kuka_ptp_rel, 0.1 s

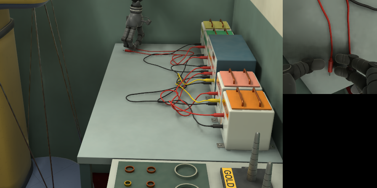R joints 83 -13 -118 94 -66 -5 -44, 475 269 10, -7 -6 -100, -48 -87 8, 20, tips 0 -22 158, 15 21 160, -15 21 160. Torso joints 879. Base. Camera 604 -1704 682, -4 90 -43, 100 5 0

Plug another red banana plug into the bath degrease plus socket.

PTP_REL {A1 -0.27, A2 -0.08, A3 -0.20, A4 -0.29, A5 0.14, A6 -0.14, A7 -0.17}
GRIP(19.6)
